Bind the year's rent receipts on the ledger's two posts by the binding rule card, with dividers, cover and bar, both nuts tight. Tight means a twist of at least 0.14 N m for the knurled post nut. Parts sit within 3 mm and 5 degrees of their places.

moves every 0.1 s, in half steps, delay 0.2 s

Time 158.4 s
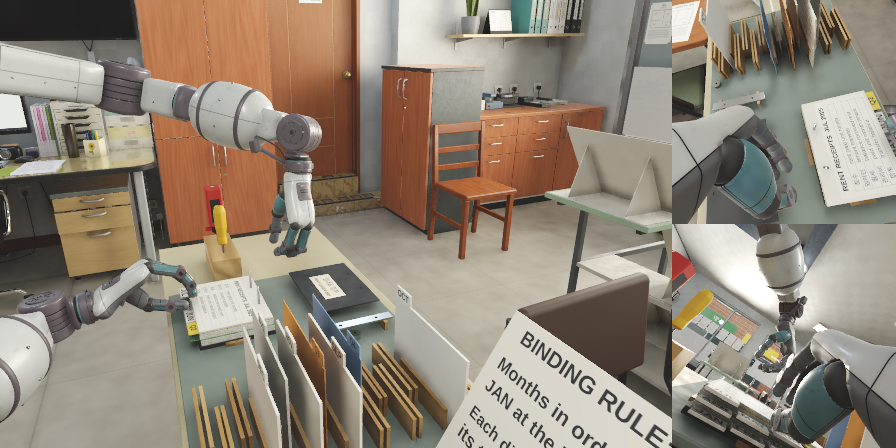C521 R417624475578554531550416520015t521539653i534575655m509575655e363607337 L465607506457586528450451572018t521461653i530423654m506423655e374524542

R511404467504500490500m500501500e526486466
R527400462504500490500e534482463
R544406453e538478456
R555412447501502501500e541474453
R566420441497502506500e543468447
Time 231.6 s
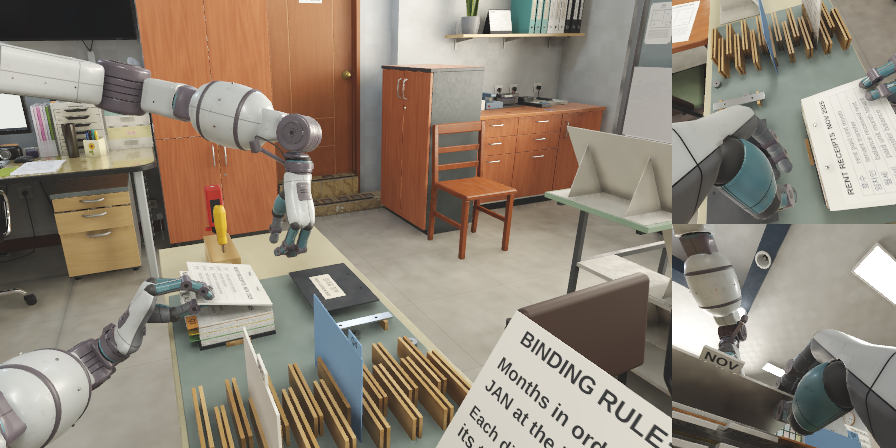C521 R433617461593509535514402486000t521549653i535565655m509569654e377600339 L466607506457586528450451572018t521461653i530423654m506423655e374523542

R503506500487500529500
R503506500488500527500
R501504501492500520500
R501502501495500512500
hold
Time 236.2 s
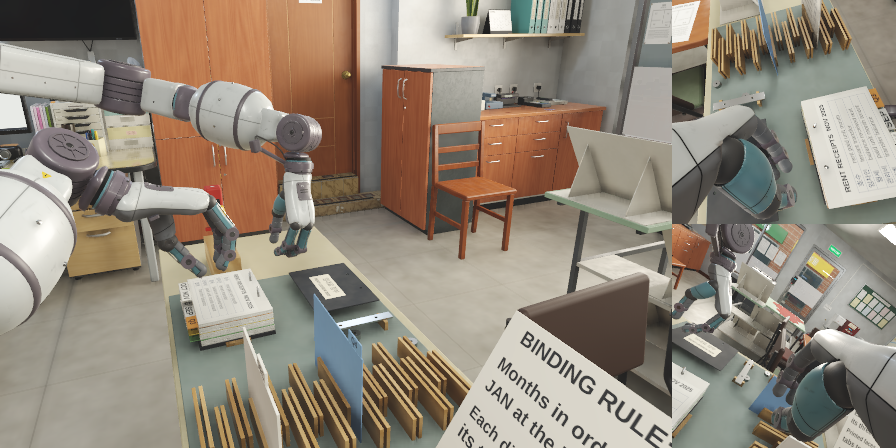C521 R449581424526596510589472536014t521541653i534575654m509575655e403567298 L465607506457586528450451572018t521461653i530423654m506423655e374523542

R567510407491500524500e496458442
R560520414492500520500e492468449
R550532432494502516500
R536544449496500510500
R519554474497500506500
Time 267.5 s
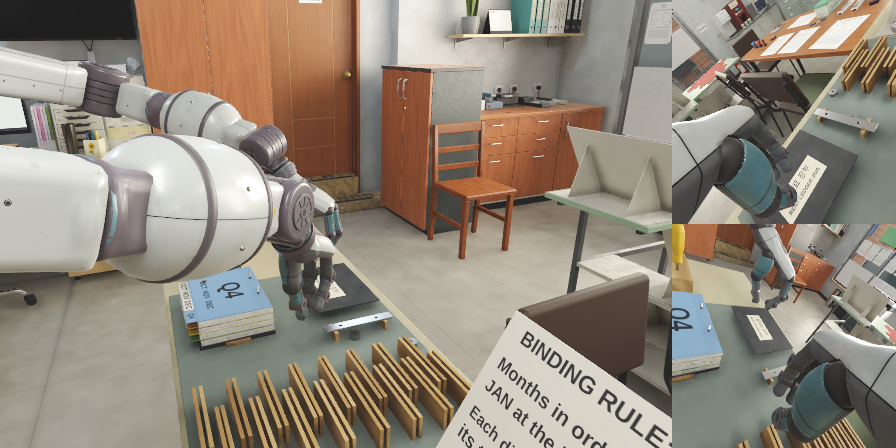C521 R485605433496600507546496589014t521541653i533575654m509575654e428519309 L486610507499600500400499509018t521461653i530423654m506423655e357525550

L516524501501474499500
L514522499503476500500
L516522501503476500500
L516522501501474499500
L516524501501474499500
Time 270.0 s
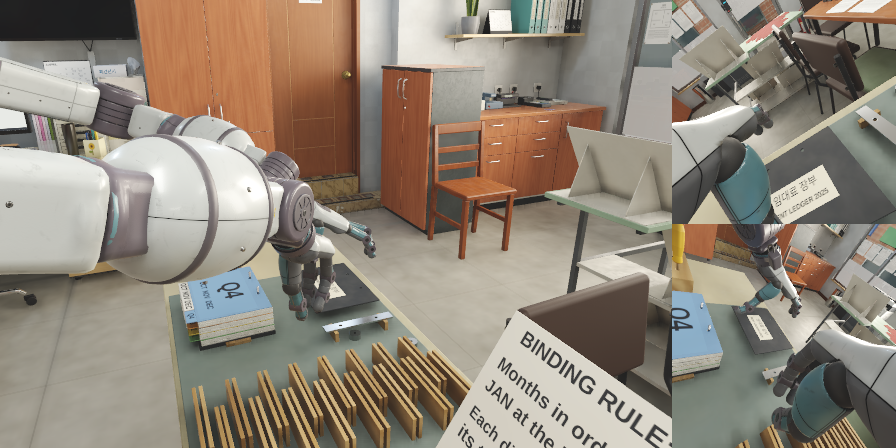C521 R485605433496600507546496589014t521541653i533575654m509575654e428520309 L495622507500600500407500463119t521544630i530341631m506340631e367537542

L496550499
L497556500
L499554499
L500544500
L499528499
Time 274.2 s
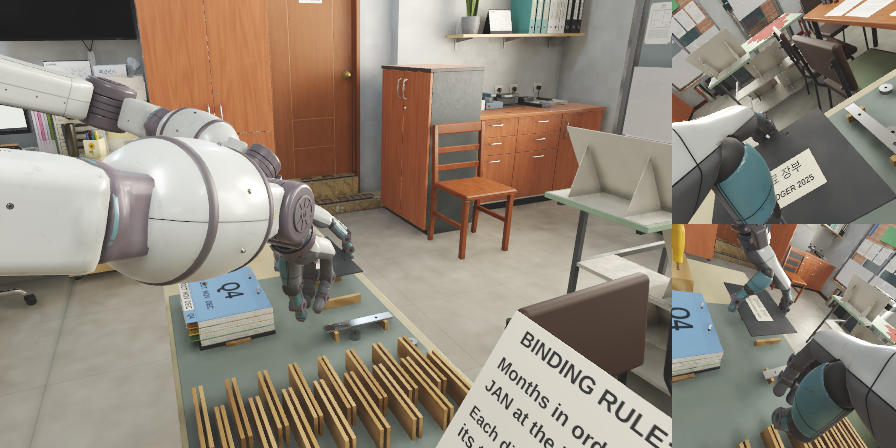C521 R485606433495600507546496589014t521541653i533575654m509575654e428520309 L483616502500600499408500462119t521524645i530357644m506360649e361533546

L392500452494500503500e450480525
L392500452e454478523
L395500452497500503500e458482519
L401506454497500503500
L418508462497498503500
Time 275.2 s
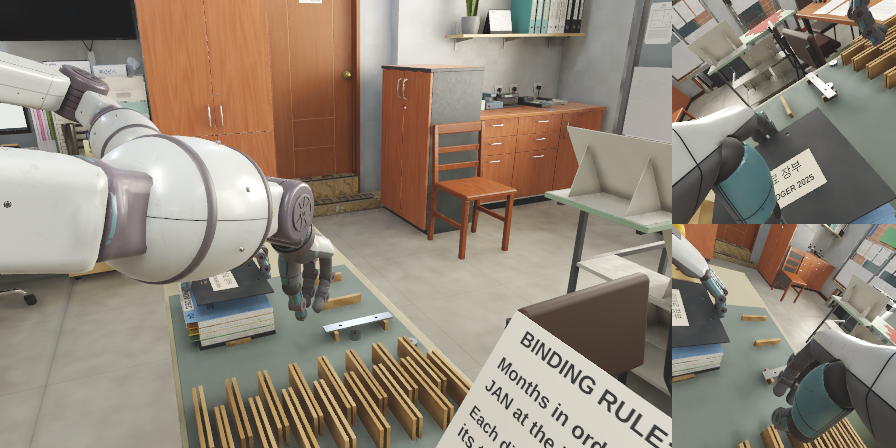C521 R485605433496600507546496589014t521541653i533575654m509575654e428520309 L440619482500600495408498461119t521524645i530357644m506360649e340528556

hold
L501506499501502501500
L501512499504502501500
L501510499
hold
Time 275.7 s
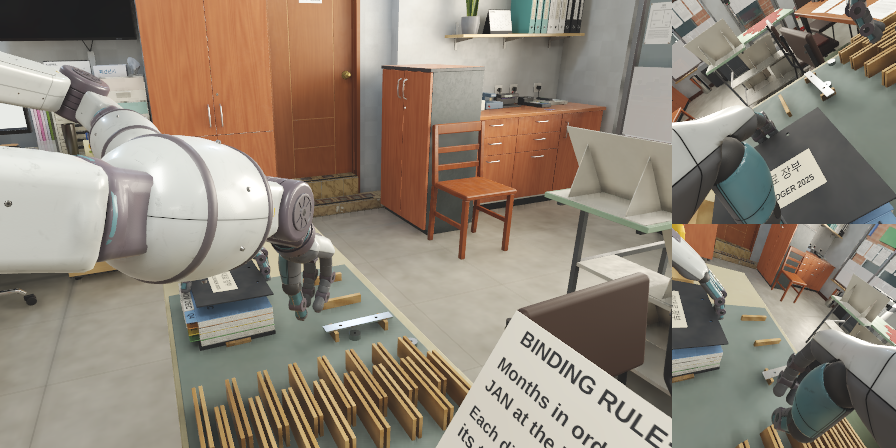C521 R485605433496600507546496589014t521541653i533575654m509575654e428519309 L440620482499600496408497462119t521524645i530357644m506360649e340529556

Lt500493503i500506503m501509503
hold
hold
L500500500501502499500
L500502500
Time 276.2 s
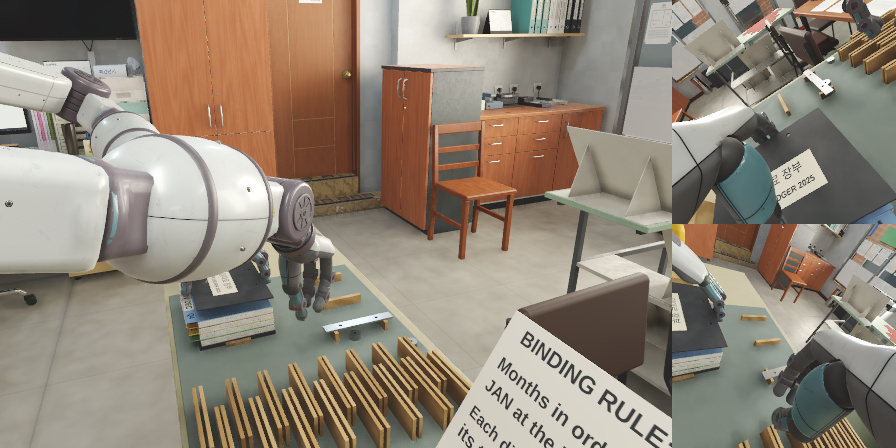C521 R485605433496600507546496589014t521541653i533575654m509575654e428519309 L440621482499600497408497462119t522526645i530358645m506361650e341530555

L499504499
L497506500
L499508501
L500510500t498491503i499504502m500507501
L500512500
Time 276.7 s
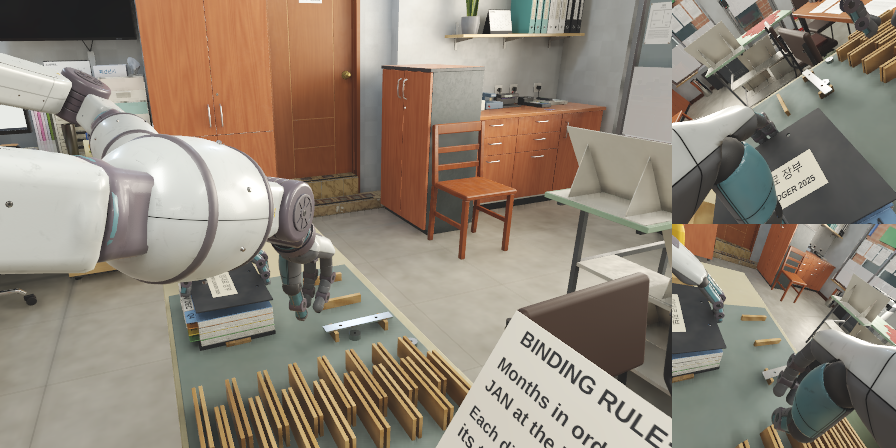C521 R485605433496600507546496589014t521541653i533575654m509575654e428520309 L440622482499600497407498463119t522526645i530358645m506361650e341530555

L500500500500500500500
hold
hold
hold
L500498500
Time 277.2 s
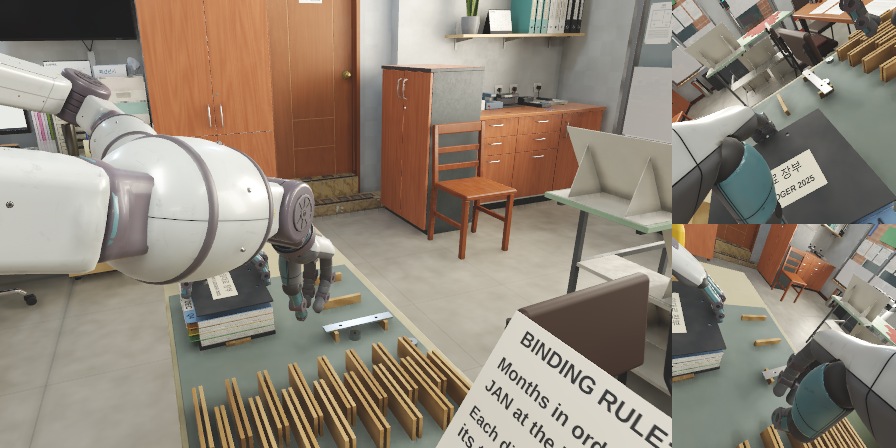C521 R485605433496600507546496589014t521541653i533575654m509575654e428520309 L440622482500600498407499463119t521525645i529357645m506362650e341530555

hold
hold
L501500501500498500500
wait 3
L500500500
hold
hold
L497500500
Li501506502
L499500499
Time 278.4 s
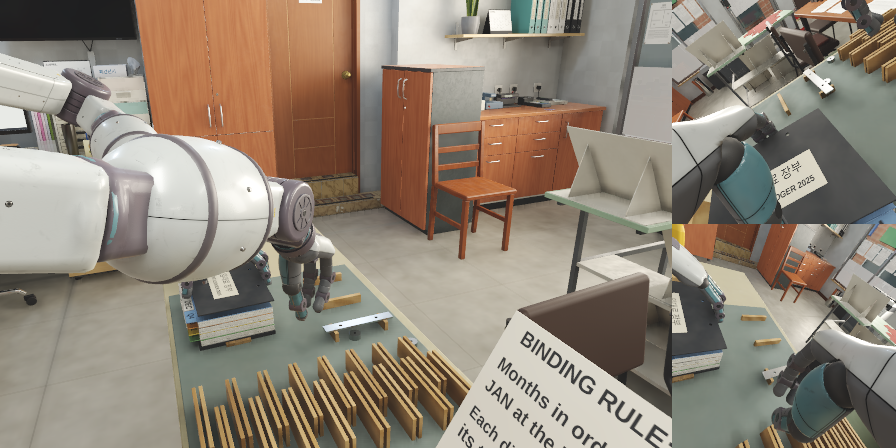C521 R485605433496600507546496589014t521541653i533575654m509575654e428519309 L440622482500600497408499462119t521525645i529357645m506362650e341530555

hold
L501500499
hold
L503498500
hold
Lt500493502
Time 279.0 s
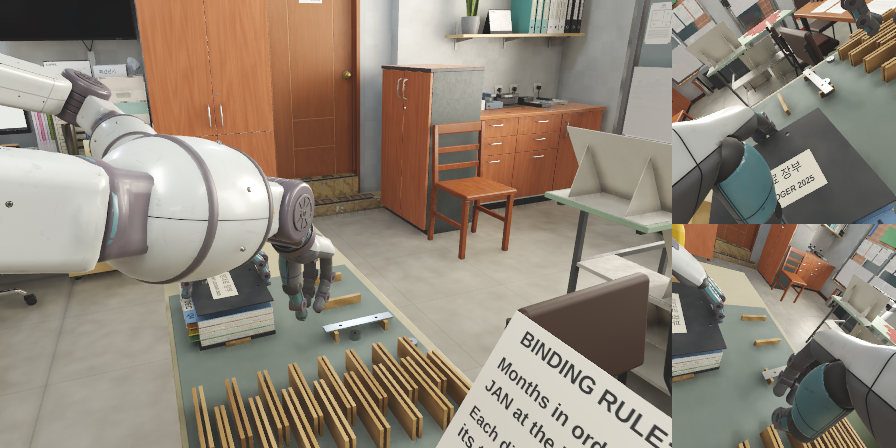C521 R485605433496600507546496589014t521541653i533575654m509575654e428520309 L440622482500600498408499462119t521525645i530357644m506362650e341531555

L499500501
hold
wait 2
L500502500
L500506500
L499510499
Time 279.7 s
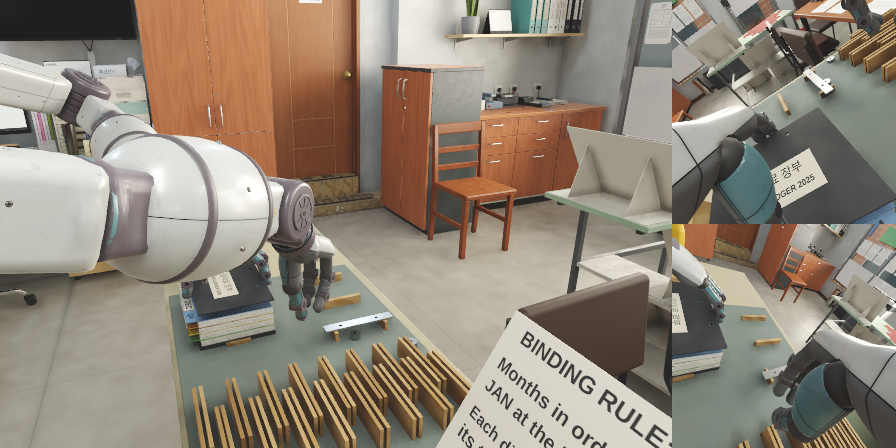C521 R485605433496600507546496589014t521541653i533575654m509575654e428519309 L440622482500600497408499462119t522524645i530357644m506362650e341530555

L500512500499500501500
L500514500
L500514500499500504500
L500500500500500500500
hold
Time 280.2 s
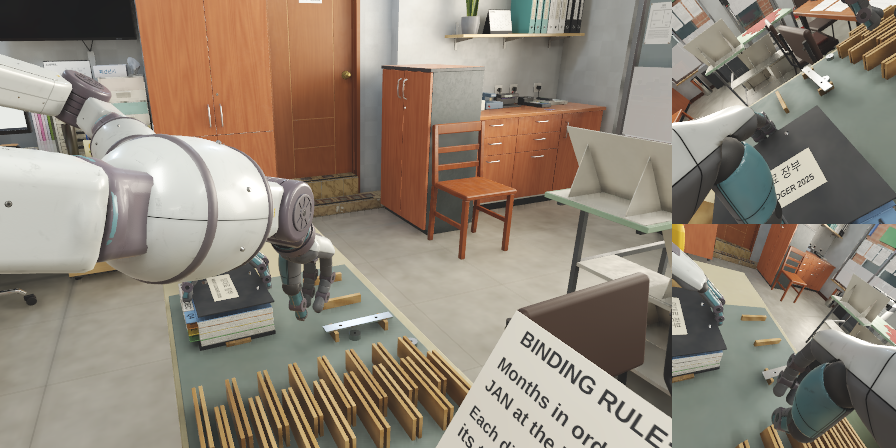C521 R485605433496600507546496589014t521541653i533575654m509575654e428520309 L440625482499600497408498462119t522525645i530357644m506361650e341531554

hold
hold
hold
hold
hold
hold
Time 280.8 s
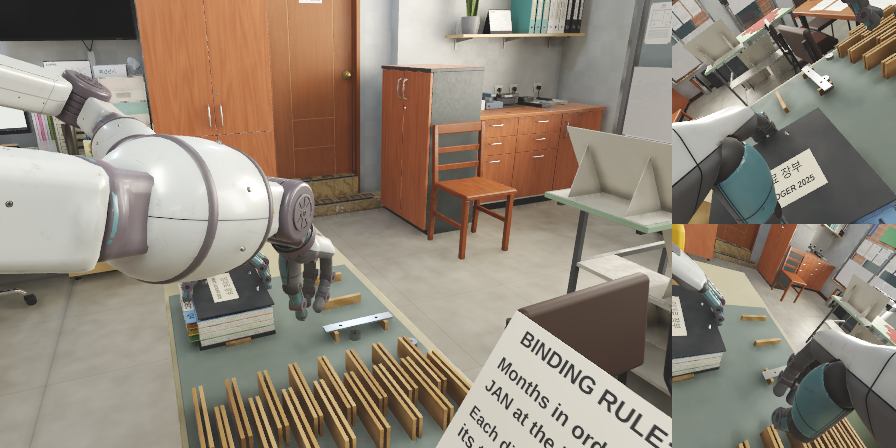C521 R485605433496600507546496589014t521541653i533575654m509575654e428520309 L440624482499600497407498462119t522525645i530357644m506361650e341531555

L499504499
L499508499
L500512500
L500500500
hold
L500500500501500499500
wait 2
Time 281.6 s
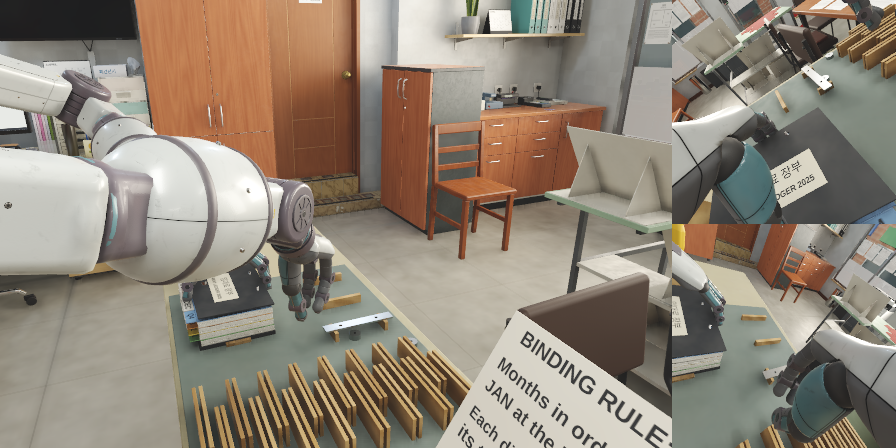C521 R485605433496600507546496589014t521541653i533575654m509575654e428520309 L440625482498600497408497462119t522525645i530357644m506361650e341532554

Lt500494502i499506503m499508502
hold
L499504499
L499506499
L499510499
L500514500
L500500500500500500500
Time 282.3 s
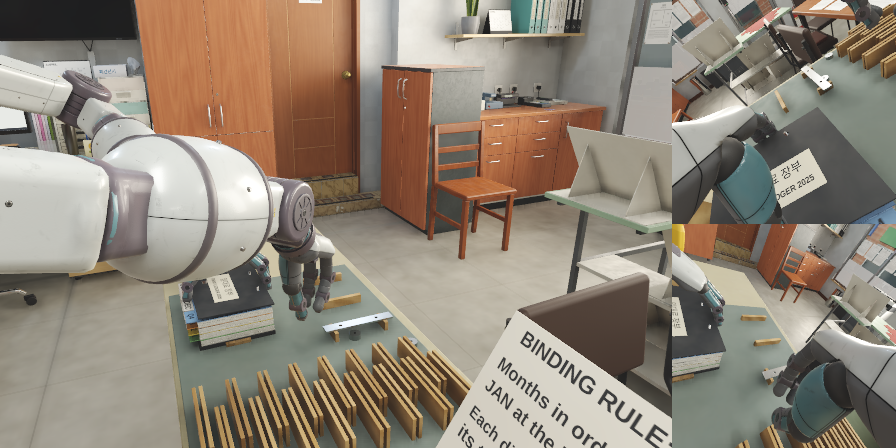C521 R485605433496600507546496589014t521541653i533575654m509575654e428519309 L440625482499600497407497462119t522525645i529357645m506361650e341532554

hold
hold
hold
hold
hold
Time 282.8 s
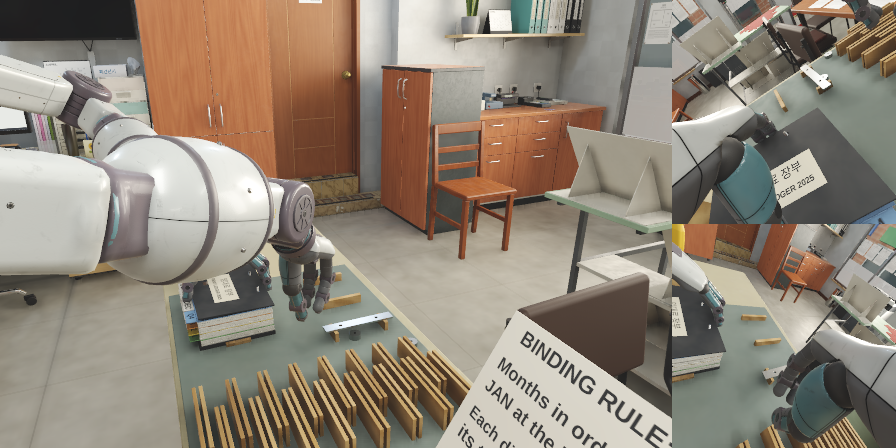C521 R485605433496600507546496589014t521541653i533575654m509575654e428520309 L440625482498600497407497462119t522525645i529357645m505362650e341532554

L499500499501498499500
L499502499
L499506499
L500510500
L499512501
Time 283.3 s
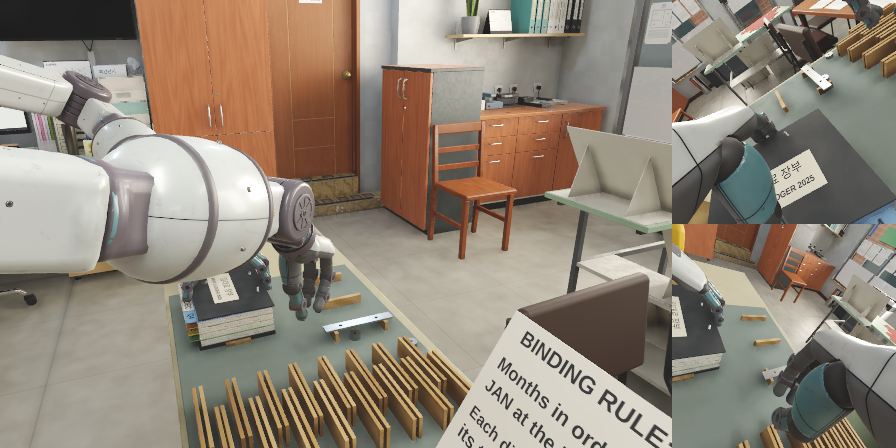C521 R485605433496600507546496589014t521541653i533575654m509575654e428519309 L440625482498600497408497462119t522525645i529357645m505362650e341532554

L500500500500500500500
hold
L500500500t499494502i501507502m501508502
hold
hold
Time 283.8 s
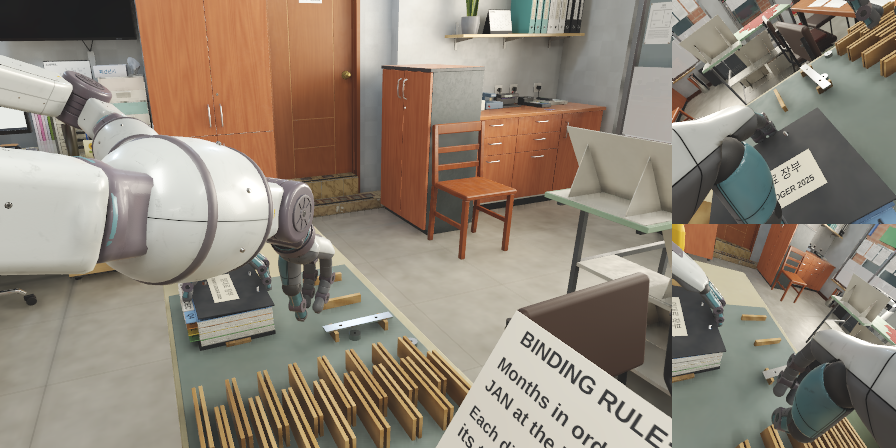C521 R485605433496600507546496589014t521541653i533575654m509575654e428520309 L440625482497600497407496462119t522525645i529357645m505362650e341532554

hold
L499500499501498499500t501495502i500505502m500506501
Lt499498501i500502501m500502501
Lt500501500i500499500m500499500
L499502499500500497500t498500499i500499499
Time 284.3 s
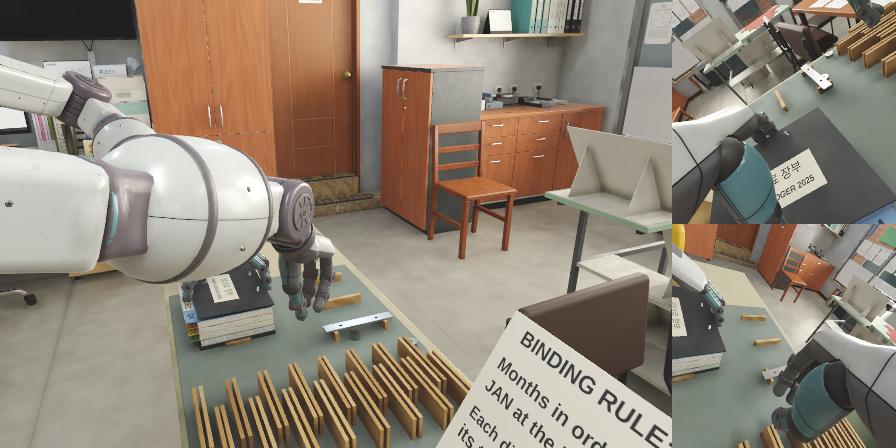C521 R485605433496600507546496589014t521541653i533575654m509575654e428519309 L440625482498600497408497462119t521525645i530358644m506362650e341532554

Lt500501499i500499499m500500499
L499498501t502501499i500499499m500499499
L500480500t499503498i500498497m500498497
L500458500t500508496i500493494m500493494
L500444500t500510494i500488491m500486488
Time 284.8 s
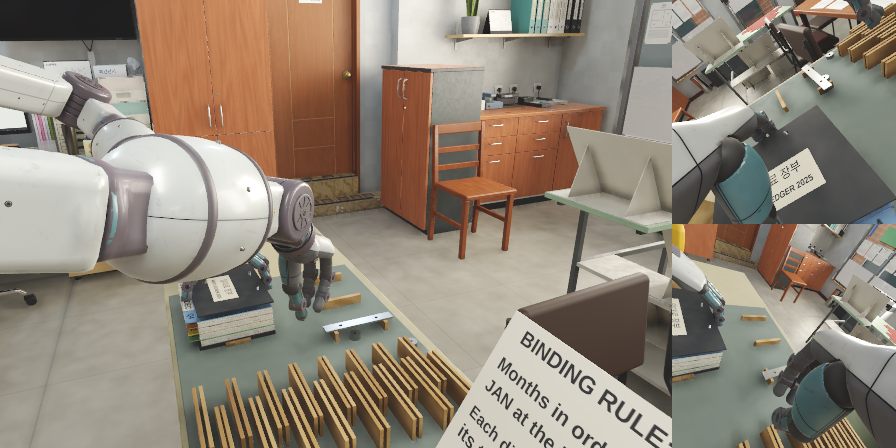C521 R485605433496600507546496589014t521541653i533575654m509575654e428520309 L440625482498600497408497461119t521527644i530355643m506359649e341532554

L500448500t501509493i500488491m500484485
L500468500t501506493i500492493m500490491
Li500496497
Li500499500m500501501
Li500501501
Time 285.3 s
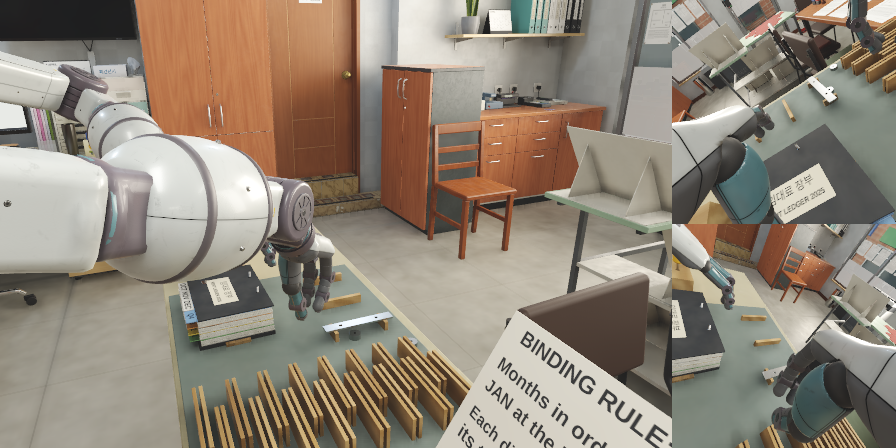C521 R485605433496600507546496589014t521541653i533575654m509575654e428519309 L440614482499600497408498461119t521539635i530342632m506343634e340528556

L503500500500502500500t500498502i500502502m500501502
L513498498500510500500t500495506i500505504m500504504
L528498496500520500500t500491508i500508507m500508507
L544498494500528500500t500489509i500510509m500510509
L553498492501534499500t500490507i500511510m500511509
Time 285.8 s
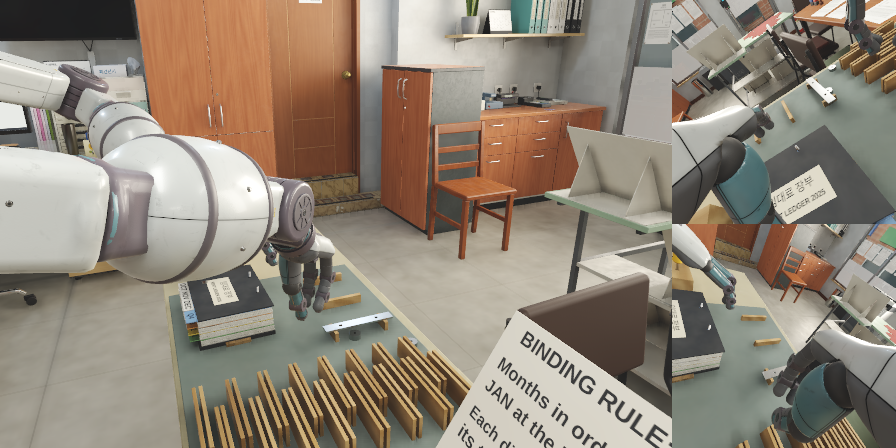C521 R485605433496600507546496589014t521541653i533575654m509575654e428519309 L441614482499600497407498464119t521538635i530343633m506344636e340528556

L556496492501538499500i500511509m500511508
L556496492500540497500t500496502i500512508m500512507e524492495
L558496491499540499500t500498501i500512507m500512507
L558496491499540499500t500498501i500512506m500512505
L556496492499538499500t500496502i500511505m500511503
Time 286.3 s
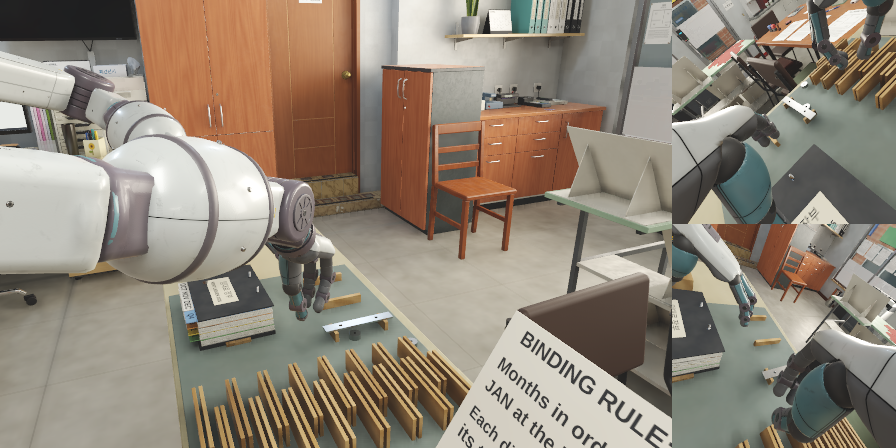C521 R485605433496600507546496589014t521541653i533575654m509575654e428519309 L454613480498600499400498494119t522525645i530359647m506361649e345528554

L558496494500538497500t500494503i500511503m500511501
L556500492500538497500t500491505i500509502m500510500
L556500492499536499500t500490505i500508501m500511500
L553502492499534499500t500489504i500508500m500511500
L553502492499534499500t500488502i500509500m500511500
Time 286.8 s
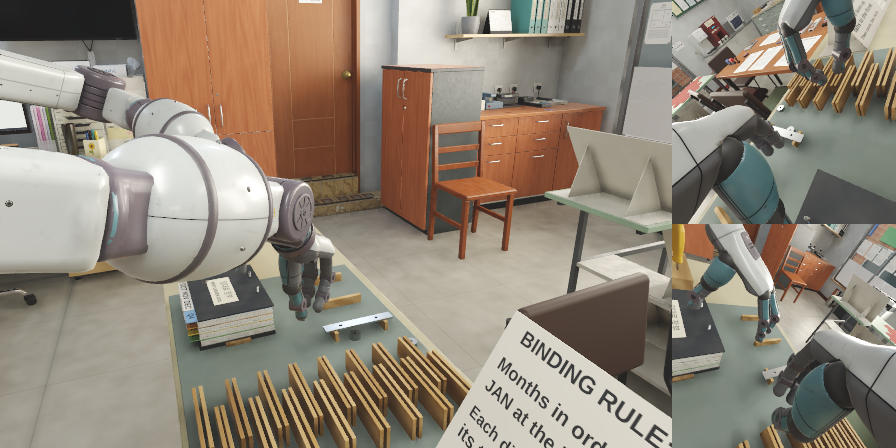C521 R485605433496600507546496589014t521541653i533575654m509575654e428519309 L469612478499600500404499528119t521518649i530377654m506378654e354528551

L552506491500534497500t500491501i500510500m500511500
L552506491501532499500t500491500i500510500m500511500e550504473
L552508491501532499500t500491500i500511500m500511500
L552510491500532500500t500490500i500511500m500511500
L549516491500530500500t500489500i500511500m500511500
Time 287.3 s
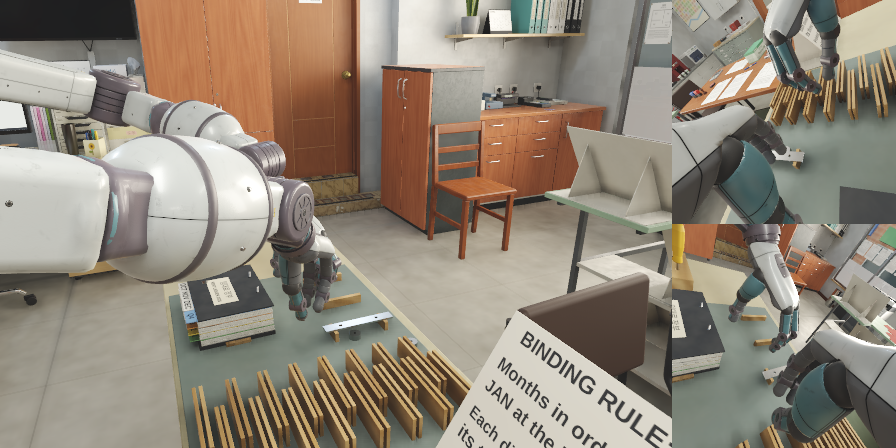C521 R485605433496600507546496589014t521541653i533575654m509575654e428519309 L482613475499600500417499556089t521503653i530391655m506395654e366529545

R500500500 L549516491499528499500t500489500i500511500m500505500
L549518491500526497500t500489500i500505500m500504500
L551522492501526499500t500489500i500505500
L551526490501526499500t500489500
L552530488500526500500t500498500i500503500e560522435
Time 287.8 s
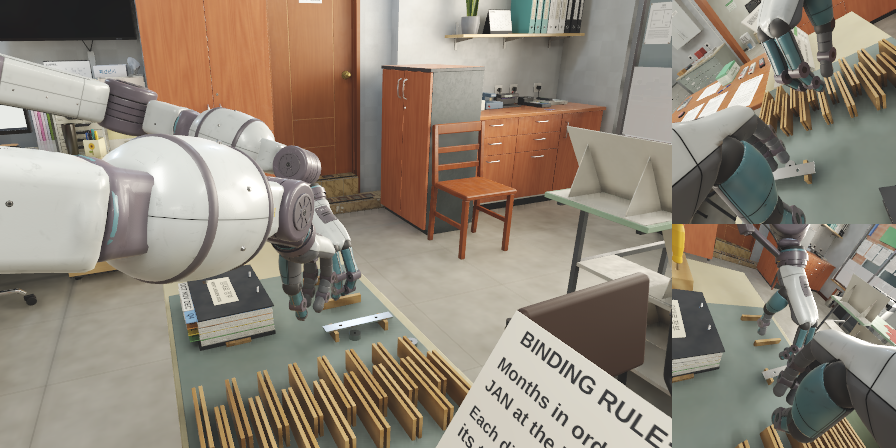C521 R485605433496600507546496589014t521541653i533575654m509575654e428519309 L495617473500600500435500576058t521486653i530407655m506408654e379535535

L552532488500526500500t501490498i500509498m500504499
L552528491501526499500t500499500i500501500m499500500
L546528491503524500500t500497500i500501500m499500500
L539524493503520500500i500495501m500498501
L524514495
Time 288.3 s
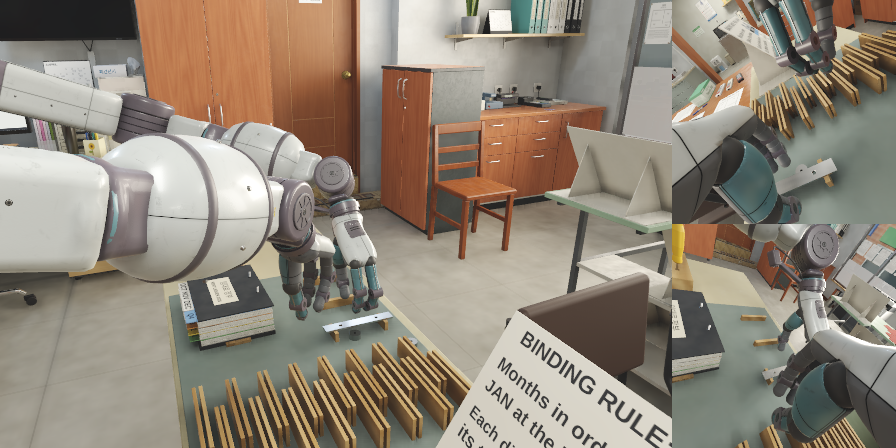C521 R485605433496600507546496589014t521541653i533575654m509575654e428519309 L508624471500600499455501589041t522474653i530414654m506412654e394542518

L508506497
L500500500501500499500t500499500
hold
L499500501
L500504500
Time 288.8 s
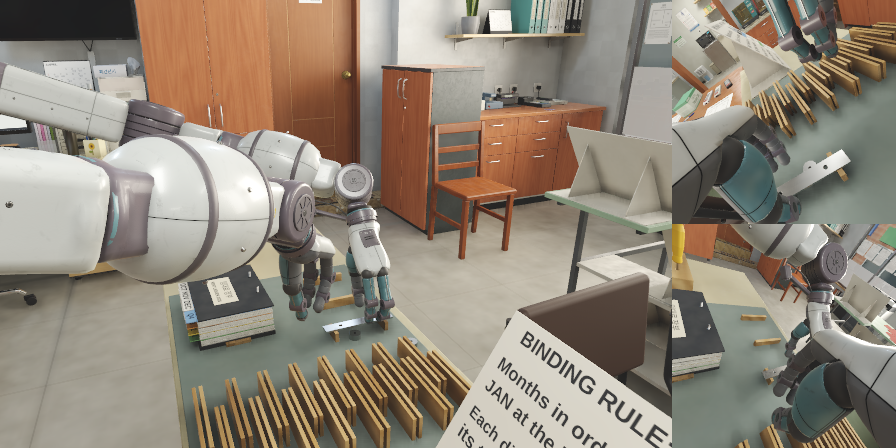C521 R485605433496600507546496589014t521541653i533575654m509575654e428519309 L514627469500600500463500593045t522475653i530410655m506410655e401543507

L499514499
L496524496
L494530497
L499526499
L500516500500500500500
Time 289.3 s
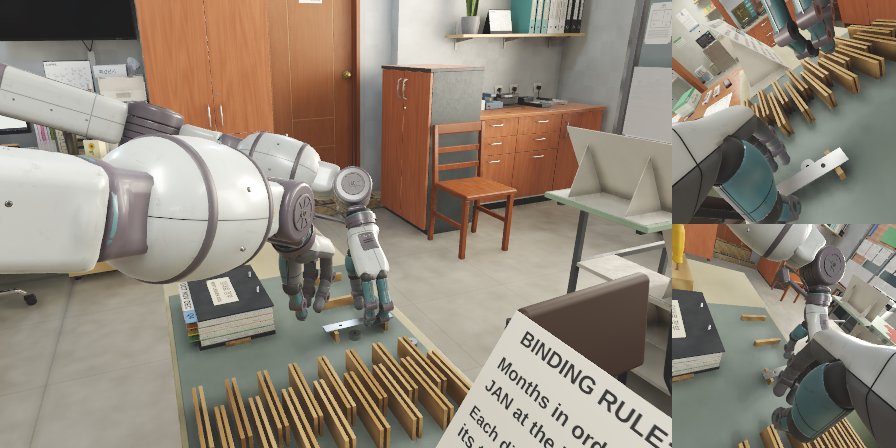C521 R485605433496600507546496589014t521541653i533575654m509575654e428519309 L513630469500600500463500593044t522474653i530410655m506410655e401545507

hold
hold
hold
Lt500496500i500504500m500504500
Lt500495500i500505500m500505500
Lt500495500i500505500m500506500
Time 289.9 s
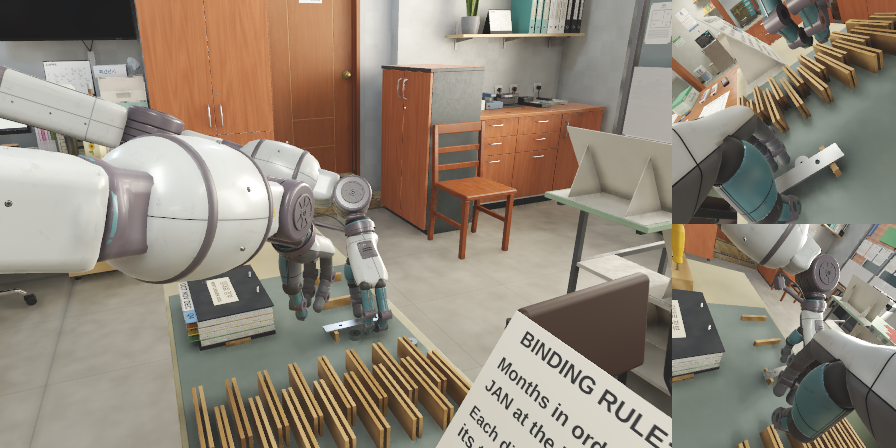C521 R485605433496600507546496589014t521541653i533575654m509575654e428519309 L513634469500600500463500593044t522474653i530410655m506410655e401546505

Lt500496500i500505500m500506500
Lt499496500i500505500m500506500
Lt499496500i500505500m500506500
Lt500496500i500505500m500506500
Lt500496500i500505500m500506500
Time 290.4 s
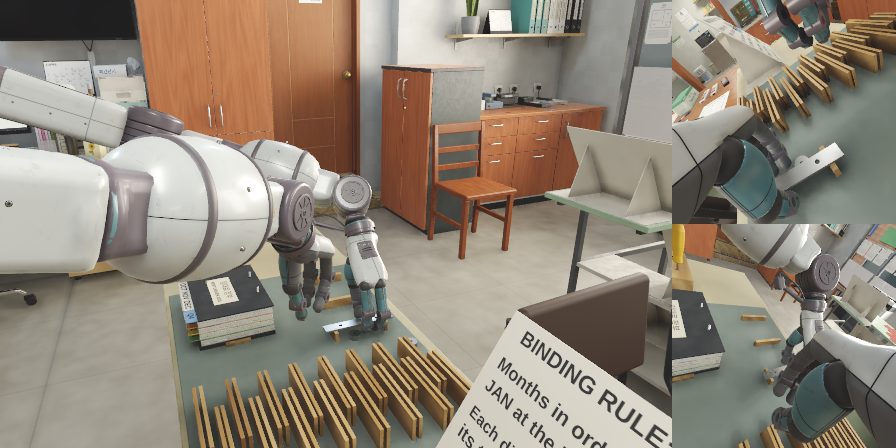C521 R485605433496600507546496589014t521541653i533575654m509575654e428519309 L513634469500600500463500593030t522468653i530417655m506418655e401546505

Lt500495500i500505500m500506500
Lt500495500i500506500m500506500
Lt500501500i500506500m500500499
Lt500496499i500502499m500502499
Lt501490497i500503498m500503498
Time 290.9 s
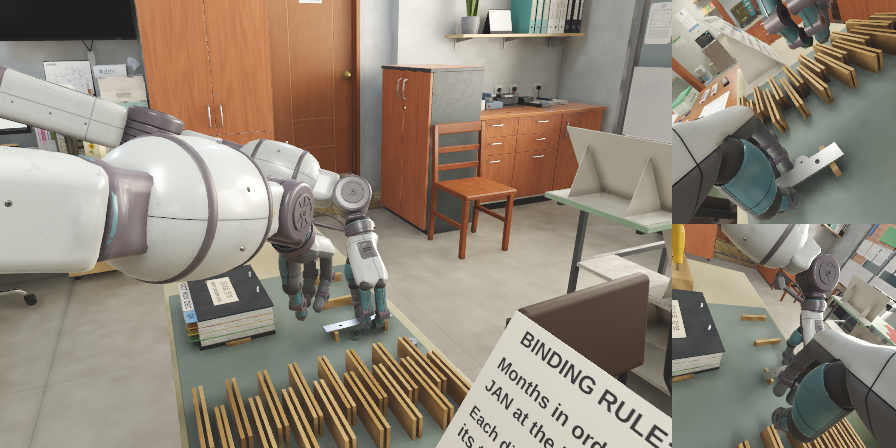C521 R485605433496600507546496589014t521541653i533575654m509575654e428519309 L513634469500600500463500593019t521464654i530424655m506425656e401546505

Lt501485496i500505497m500505498
Li500506498
Li500507498
L500490500
L499474501
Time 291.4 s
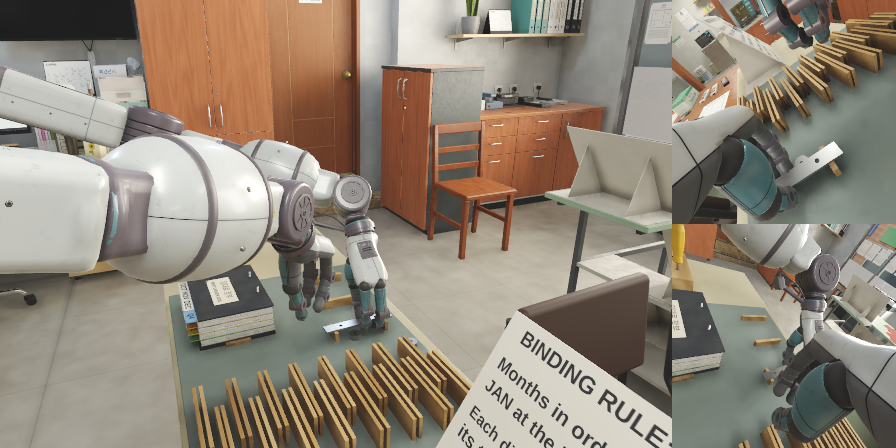C521 R485605433496600507546496589014t521541653i533575654m509575654e428519309 L513634469500600500463500593017t522463653i530425654m506426655e401546505

L486456506500492500500e479474546
L467446513500480500500e452466584
L444444519500470500500
L430448522499466501500
L432454524497464500500
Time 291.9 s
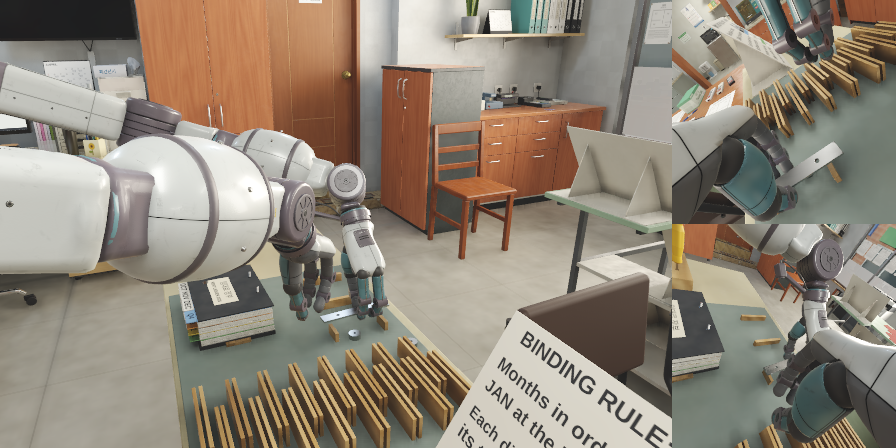C521 R486605433496600507546496589014t521541653i533575654m509575654e428519309 L510626470501600501457499590017t522463653i530425654m506425655e396542514

L439464522497462500500
L441480519499462501500
L445486518499462501500
L448486520497462500500e444466549
L448490520497462500500
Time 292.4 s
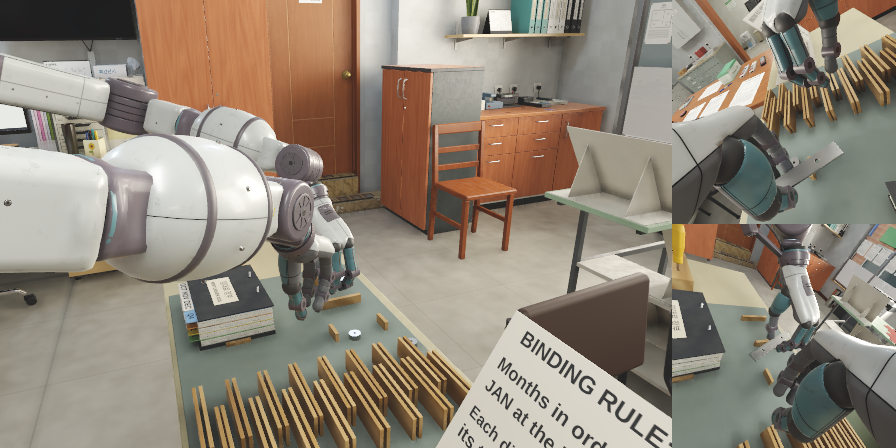C521 R485605433496600507546496589014t521541653i533575654m509575654e428520309 L494616476500600501430499572017t522463653i530425654m506425655e377533537

L448494520499462501500
L450496519499462501500
L451496520500462500500
L451498520500462500500
L453498519500462500500
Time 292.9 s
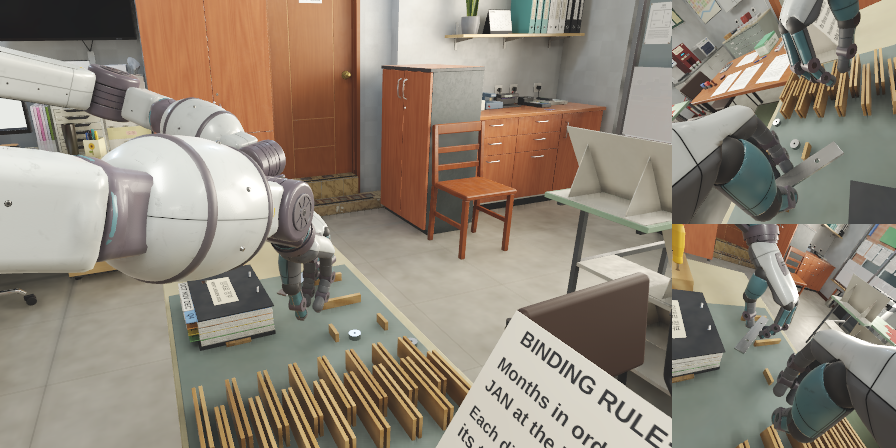C521 R485605433496600507545496589014t521541653i533575654m509575654e428519309 L481613481500600500410500544017t522463653i530425654m506425655e363527547

L453500519500462500500
L454498520501462501500
L454500520501464501500
L458500519500466500500
L461502516500468500500
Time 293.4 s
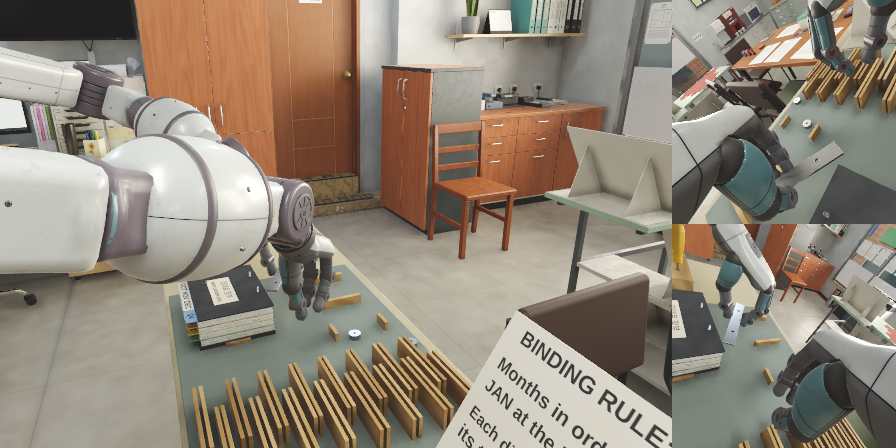C521 R485605433496600507545496589014t521541653i533575654m509575654e428519309 L469613486500600500401500512017t522463653i530425654m506425655e351526553

L464502516501470501500
L468504514501472501500e487494505
L471506511501476501500
L476506511500480500500
L479508508500482500500
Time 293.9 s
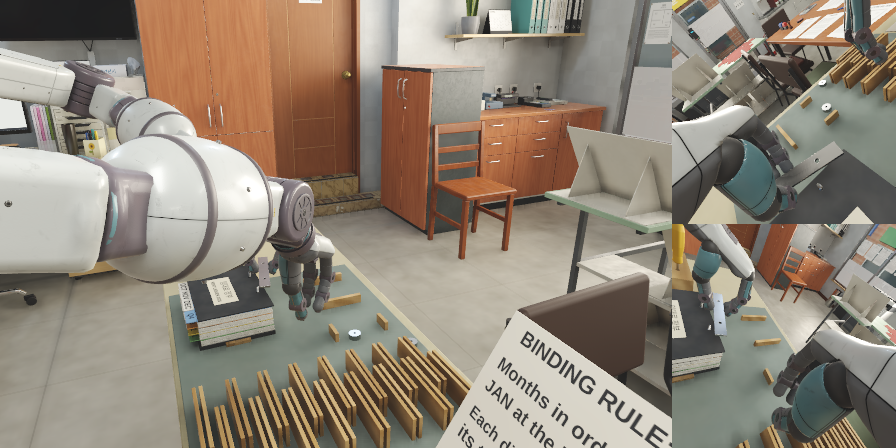C521 R485605433496600507546496589014t521541653i533575654m509575654e428519309 L459613490501600500401501483017t522463653i530425654m506425655e345525555

L482510508501482501500
L485510505501484501500
L487512505501486501500
L490510505500490500500
L494506503500494500500
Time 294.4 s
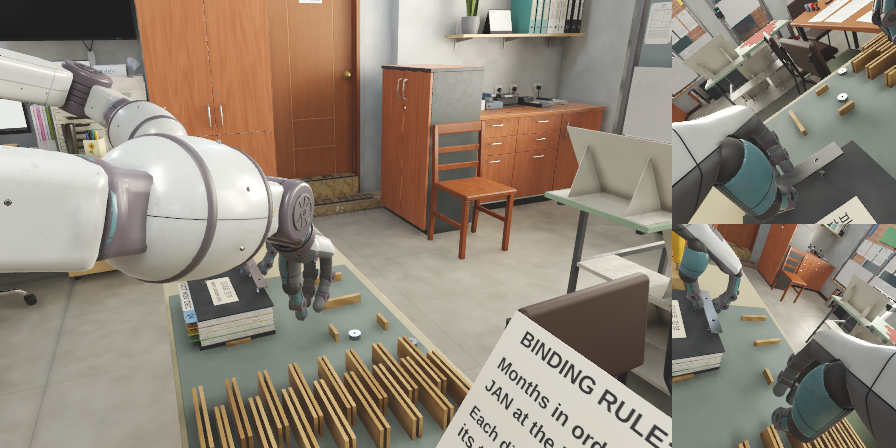C521 R485605433496600507546496589014t521541653i533575654m509575654e428519309 L453615492501600500406500467017t522463653i530425654m506425655e343526555

hold
hold
hold
L500500500501502501500
L499502499501504501500
L499504499
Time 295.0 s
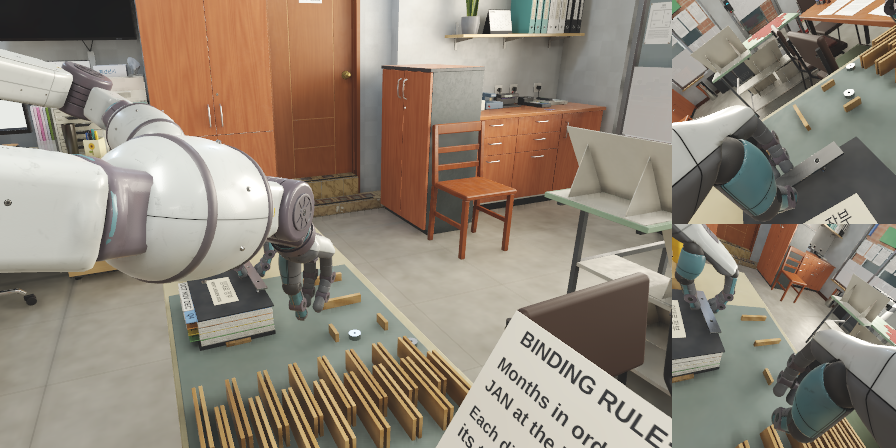C521 R485605433496600507546496589014t521541653i533575654m509575654e428519309 L452616493501600500407501462017t522463653i530425654m506425655e343526555

L500506500499504501500
hold
hold
hold
hold
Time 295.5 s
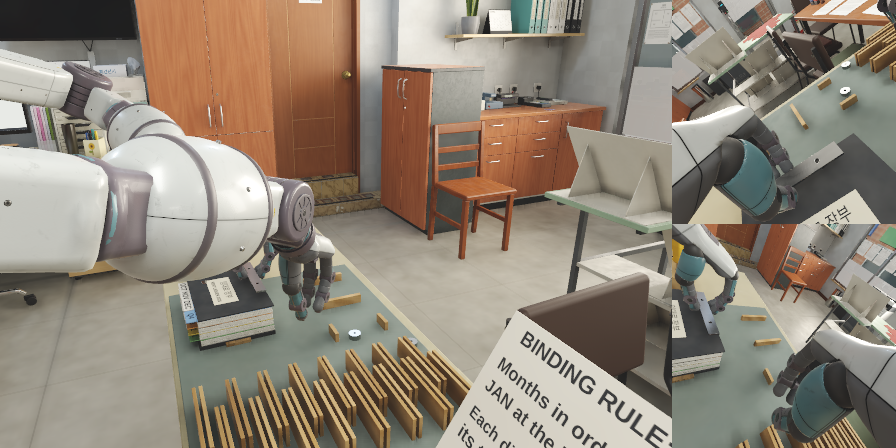C521 R485605433496600507546496589014t521541653i533575654m509575654e428519309 L452617493499600500406499465017t522463653i530425654m506425655e343526555

hold
L500504500
L500508500499500501500
L500510500
L501506499
L501508499
L500510500
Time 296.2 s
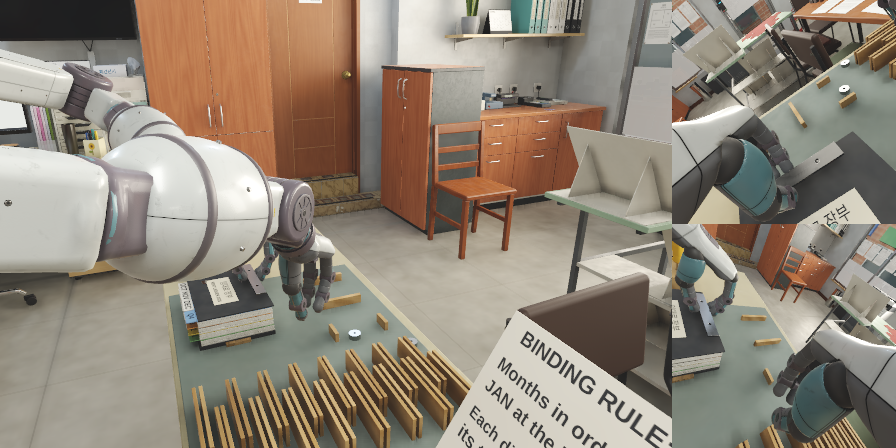C521 R485605433496600507546496589014t521541653i533575654m509575654e428519309 L452619493499600499406499465017t522463653i530425654m506425655e343527555

hold
L500500500
hold
hold
hold
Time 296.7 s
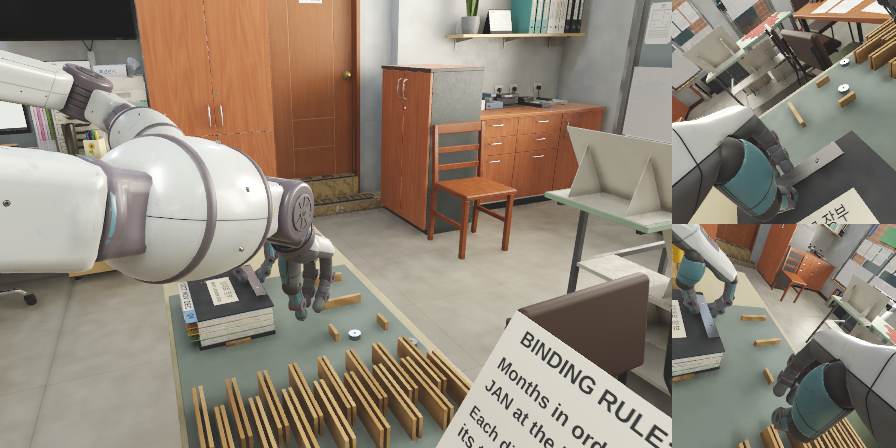C521 R485605433496600507546496589014t521541653i533575654m509575654e428519309 L452620493499600500406499465017t522463653i530425654m506426654e343527555

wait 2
L499500501t500490498i499506498m500504499
Lt500496499i500502499m500501499
Lt500501500i500499500m500499500
L500500500
Lt500501500i500499500m500499500
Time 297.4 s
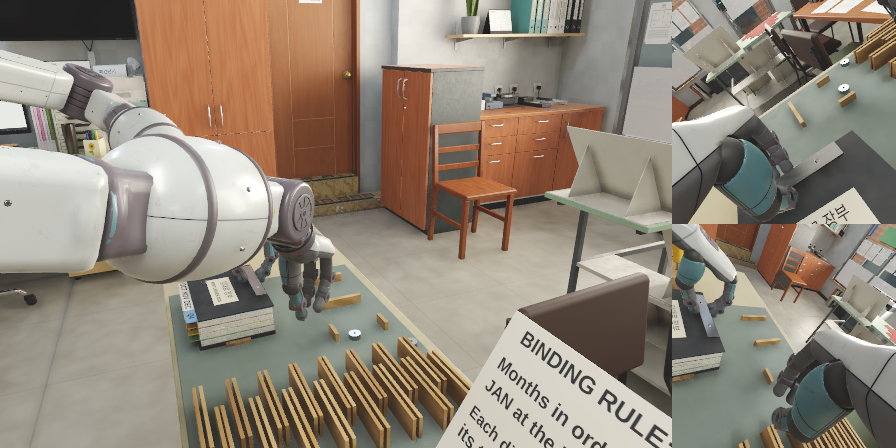C521 R485605433496600507546496589014t521541653i533575654m509575654e428519309 L452620493499600500406499465018t522463653i530425654m506425655e343527555

L500498500i500499500m500499500
L500486500t500502500i500497500m500497500
L500474500t500506500i500493500m500492500
L501466499t500509500i500490500m500488500
L500470500t500511500i500488500m500487500
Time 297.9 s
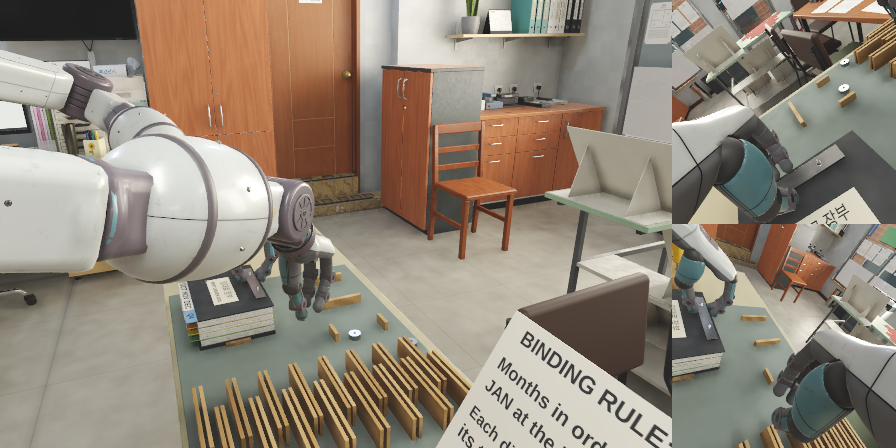C521 R485605433496600507546496589014t521541653i533575654m509575654e428519309 L452619493499600499406499465022t522465653i530422654m506423654e343527555

L500480500t500511500i500488500m500488500
Li500491500m500492500
Lt500504500m500495500
Lt500501500
hold
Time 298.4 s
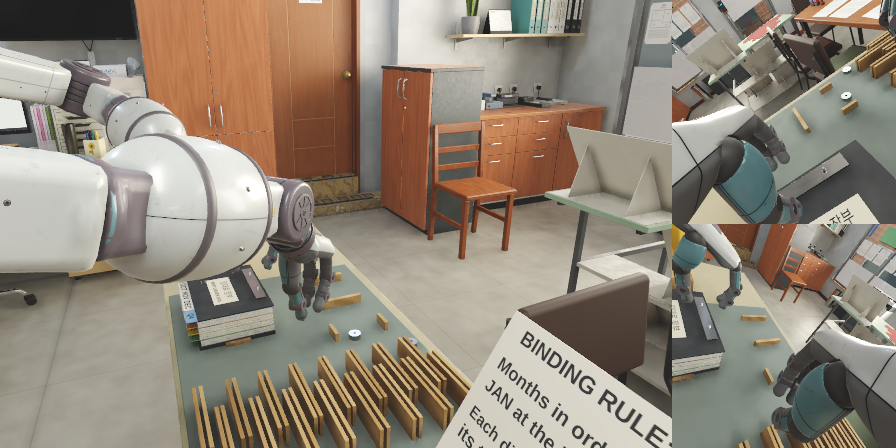C521 R485605433496600507546496589014t521541653i533575654m509575654e428519309 L452613493499600500406499465053t521479653i530406655m506406655e342525556

Lt500503500i499495501m500505498
Lt500514502i496485502m501524485
Lt500522501i493473500m501535465
Lt500528498i493474497m502534449
Lt500521497i495483497m501518456
